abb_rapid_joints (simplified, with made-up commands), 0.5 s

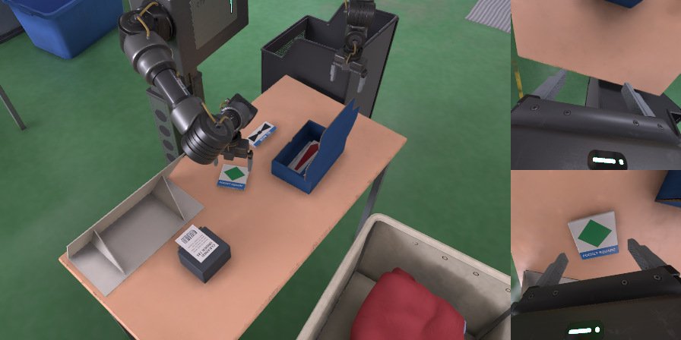R joints 77 25 -121 127 -66 -31 -104, 321 -197 78, 0 0 -100, 92 38 0, 110. L joints 99 38 -121 108 -63 -1 -114, 489 290 184, 0 0 -100, -100 2 0, 101. Torso joints 857. Base. Camera 935 -927 1252, -36 51 -78, 82 57 -1
T_ROB_R: MoveAbsJ [77.4,25.3,-121.1,127.0,-66.1,-30.7,-104.4], v10, fine, tool0;
T_ROB_R: g_MoveTo 110.0;
T_ROB_L: MoveAbsJ [98.8,37.8,-121.4,107.6,-63.1,-1.1,-113.5], v10, fine, tool0;
T_ROB_L: g_MoveTo 101.4;
Set_torso [857.2];
Set_base [0.0,0.0,0.0];

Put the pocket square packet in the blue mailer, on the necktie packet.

T_ROB_R: MoveAbsJ [75.6,25.4,-121.3,124.9,-65.1,-31.6,-106.6], v30, fine, tool0;
T_ROB_L: MoveAbsJ [98.8,37.8,-121.4,107.5,-63.1,-1.1,-113.6], v10, fine, tool0;
